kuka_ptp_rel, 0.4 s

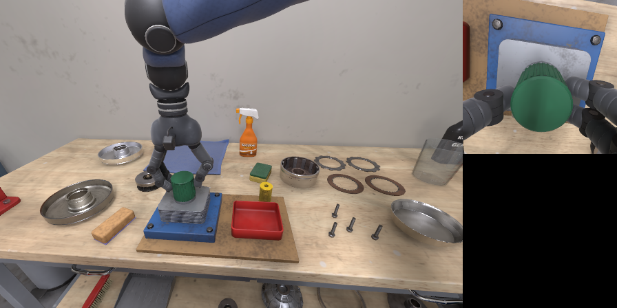R joints 138 7 -104 113 -62 41 105, 533 163 140, 0 0 -100, -10 100 0, 48, tips 0 -36 175, 15 35 177, -15 33 177. Torso joints 468. Camera 146 5 432, 88 7 -47, 8 -100 0

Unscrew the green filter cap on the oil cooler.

PTP_REL {A1 3.61, A2 -1.06, A3 -3.92, A4 0.33, A5 5.45, A6 1.64, A7 -40.31}
GRIP(33.9)
SET_thumb({thumb_x 0.0, thumb_y -21.0, thumb_z 10.1})
SET_index({index_x 0.0, index_y 16.8, index_z 6.4})
SET_middle({middle_x 0.0, middle_y 16.7, middle_z 5.6})
